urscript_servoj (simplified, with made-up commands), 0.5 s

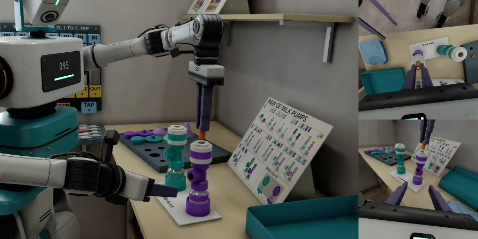R joints 57 72 -75 107 -39 35 -77, 476 -156 149, 31 86 -41, 94 -34 0, 73. L joints 104 5 -88 56 101 -100 -94, 543 24 261, 0 0 -100, -55 83 0, 16. Torso joints 380. Base. Camera 714 -959 529, -23 94 -25, 97 24 3
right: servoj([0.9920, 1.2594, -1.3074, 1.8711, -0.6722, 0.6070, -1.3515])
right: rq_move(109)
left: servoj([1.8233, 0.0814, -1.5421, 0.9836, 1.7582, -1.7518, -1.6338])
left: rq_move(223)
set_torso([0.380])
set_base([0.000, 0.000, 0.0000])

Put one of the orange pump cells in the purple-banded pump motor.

left: servoj([1.7648, 0.1043, -1.5548, 1.0388, 1.7226, -1.7019, -1.6108])
left: rq_move(235)
